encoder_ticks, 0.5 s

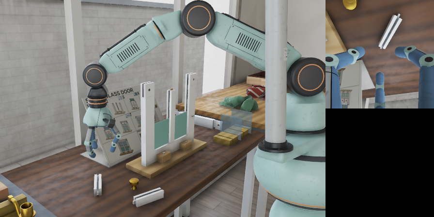R joints -56 54 67 -7 56 -2, 337 534 125, 0 0 -100, 47 88 0, 62, tips 0 -39 146, 34 20 146, -33 20 146. Torso joints 286. Base. Camera -501 882 525, 78 -56 -28, -58 -81 1
1407,2660,2805,1963,2684,2030,62,0,-39,146,34,20,146,-33,20,146,286,0,0,2048

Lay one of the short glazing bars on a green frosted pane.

1377,2754,2755,1962,2643,2021,62,0,-39,146,34,20,146,-34,20,146,286,0,0,2048
